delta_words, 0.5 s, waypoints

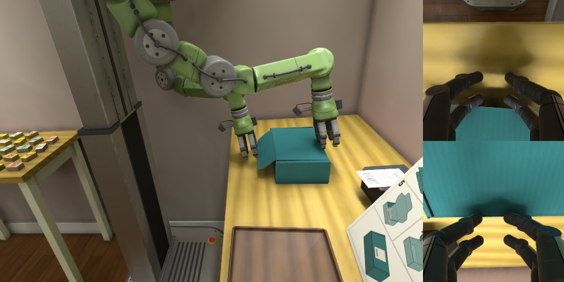R 336 421 771, 17 98 -3, 12 1 99, 29, tips 18 -23 147, 18 22 146, -18 23 147, -18 -23 146. L 97 491 861, 20 98 -9, 13 6 99, 30, tips 18 23 147, 18 -23 146, -18 -23 146, -18 24 147. Base. Camera 521, -5 44 89, 99 10 0

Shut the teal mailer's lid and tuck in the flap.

R left 2 down 11 near 1 tipaway 0 open 13t501497501i500510503m500501500r500500501 L right 28 up 36 near 4 tipaway 0 close 1t500499500i500500500m500499500r500499500 B500500500
